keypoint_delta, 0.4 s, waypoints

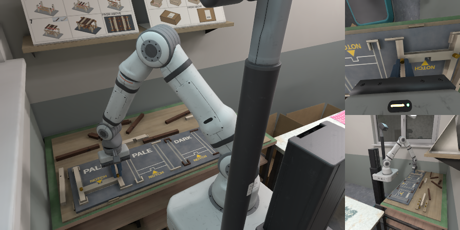R -234 699 710, -1 100 0, -89 0 -46, 11. Base. Camera 751, -1 51 86, 100 1 0

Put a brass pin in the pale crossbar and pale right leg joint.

R500508500492501495512501505 B500500500
